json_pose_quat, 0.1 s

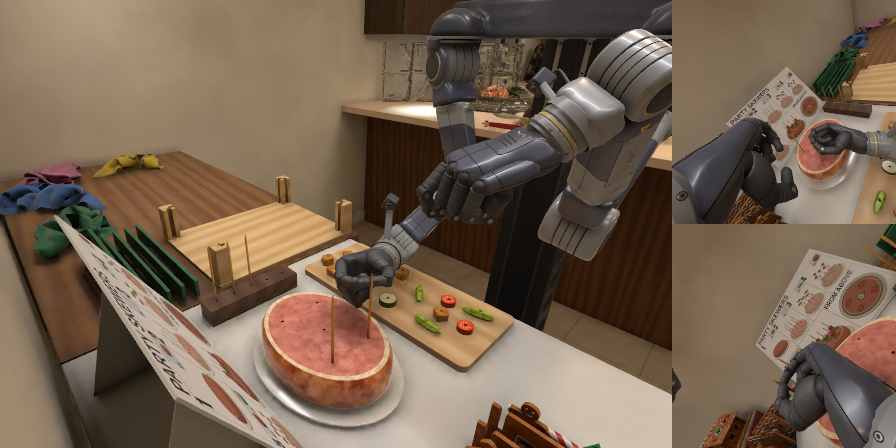R 607 23 167, 52 84 17, 85 -53 0, 0, tips 18 38 106, 19 52 108, 7 45 62, -10 42 56, -22 42 51. L 559 109 283, 4 -24 -97, -81 56 -18, 14, tips 17 -27 106, 17 -68 108, 6 -44 75, -10 -40 66, -21 -39 60. Base. Camera 965 328 489, -62 -66 -43, -73 68 1
{"right": {"position": [0.607, 0.023, 0.167], "rotation": [0.371, -0.562, -0.313, -0.669], "gripper": 0.000, "thumb": [0.018, 0.038, 0.106], "index": [0.019, 0.052, 0.108], "middle": [0.007, 0.045, 0.062], "ring": [-0.010, 0.042, 0.056], "little": [-0.022, 0.042, 0.051]}, "left": {"position": [0.559, 0.109, 0.283], "rotation": [0.037, 0.453, -0.883, 0.118], "gripper": 0.014, "thumb": [0.017, -0.027, 0.106], "index": [0.017, -0.068, 0.108], "middle": [0.006, -0.044, 0.075], "ring": [-0.010, -0.040, 0.066], "little": [-0.021, -0.039, 0.060]}, "base": [0.000, 0.000, 0.000]}

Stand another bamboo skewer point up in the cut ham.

{"right": {"thumb": [0.018, 0.035, 0.106], "index": [0.019, 0.055, 0.108], "ring": [-0.011, 0.043, 0.056], "little": [-0.022, 0.041, 0.051]}, "left": {"thumb": [0.017, -0.026, 0.106], "index": [0.017, -0.067, 0.108], "ring": [-0.010, -0.040, 0.065]}}
